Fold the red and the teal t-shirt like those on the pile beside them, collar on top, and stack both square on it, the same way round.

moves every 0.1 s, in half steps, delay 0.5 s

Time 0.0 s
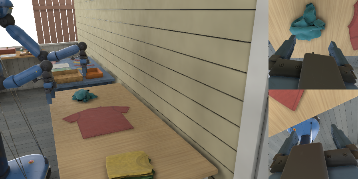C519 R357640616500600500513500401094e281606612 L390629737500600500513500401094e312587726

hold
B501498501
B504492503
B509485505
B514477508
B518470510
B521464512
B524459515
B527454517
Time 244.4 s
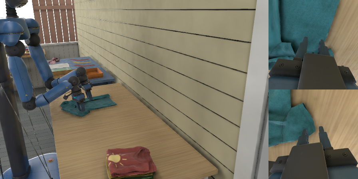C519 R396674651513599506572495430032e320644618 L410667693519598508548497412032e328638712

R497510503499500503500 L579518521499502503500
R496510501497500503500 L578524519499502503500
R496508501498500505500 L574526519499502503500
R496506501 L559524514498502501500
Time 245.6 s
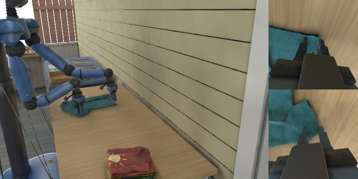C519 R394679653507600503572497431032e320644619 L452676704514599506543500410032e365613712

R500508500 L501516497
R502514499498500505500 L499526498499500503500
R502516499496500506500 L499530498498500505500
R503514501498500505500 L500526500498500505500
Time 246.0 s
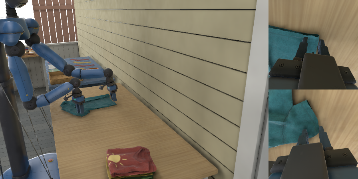C519 R394679653507600503572497431032e320644619 L452676703514599506543500410032e364613712

R500510500500500504500 L500518500498500505500
R498504501499500503500 L499510498
R498500501
hold
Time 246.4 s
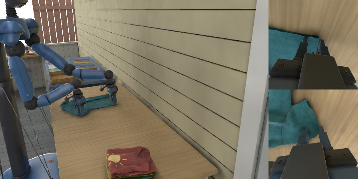C519 R394682652503600501573498431032e322643619 L452681703512599505543499410032e367611712

hold
hold
R500502500 L501502502
L501504502
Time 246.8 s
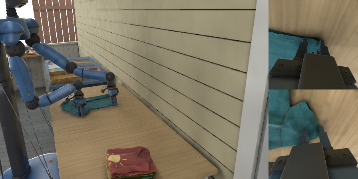C519 R394684653501600500573499431032e323643620 L452684703509599504543499410032e369607712

R500502500 L500502500
R500502500 L500502500
R500502500 L500504500
R500502500 L500506500
R500502500
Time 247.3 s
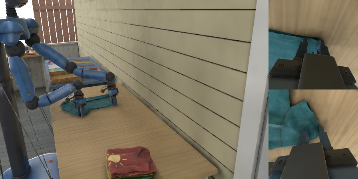C519 R394684653501600501573499431032e323643620 L452684703509599504543499410032e369607712

R500502500
R500502500 L500506500
R500504500
hold
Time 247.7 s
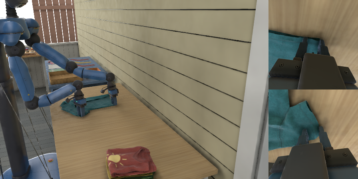C519 R394684653501600501573499431032e323643620 L452685703509599504543499410032e370606712

R500504500
hold
hold
hold
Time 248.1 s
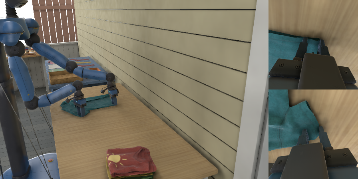C519 R394685653501600501573499431032e323643620 L452685703509599504543500410032e370606712

R500504500500500500493 L500506500500500500493
L499506503
R497504503 L497506503
R495504504 L496506506
R493504505500500500493 L495506508
R494504507 L497506508500500500493
R494506507501498502493 L495508510500500500500
R494506507 L495508508500500500493
R493504505498500501496 L495506508
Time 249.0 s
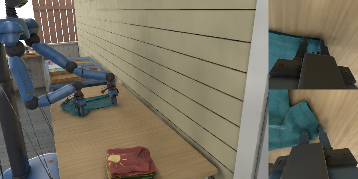C519 R394685653502600501573499431025e323643620 L452685703509599504543500410032e370606712

L498508505498500501496
R498506501500500500497
L498506501500500500497
R500506500
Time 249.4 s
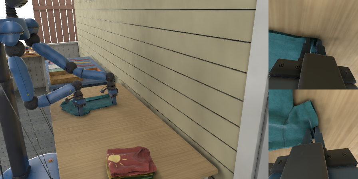C519 R393685654501600501573500432012e322643620 L451685705510599504543500410012e368609713

hold
L498508501
hold
hold
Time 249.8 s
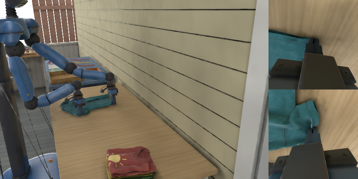C519 R392685655502600500573499432003e322644620 L451685706510599504543499410003e368609713

hold
R496500506502502499500 L499504503497500499500
R492490514501504497500 L498502505
R490478523502506493500 L497498510497500497500
R487470528503508490500 L496492512495500493500
R484468530503508490500 L494488513493500494500
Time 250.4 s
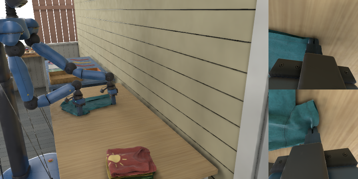C519 R392685655502600500573499432003e322644620 L451685706510599504543499410003e368609713

R482468531503508490500 L494488511493500494500
R483470533503508490500 L494490511493500494500
R483474533503508490500 L495492510493502494500
R481474535503510492500 L496492512492502497500
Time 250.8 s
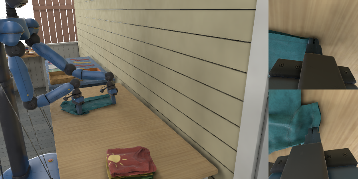C519 R390681659507600502570497428003e320644619 L450684707513599501543496410003e364614715

R481474535504510494500 L494492513490500497500
R481474535504510494500 L495490510490500497500
R481476535504510494500 L494492511490500497500
R480480536504510494500 L494494513490500497500
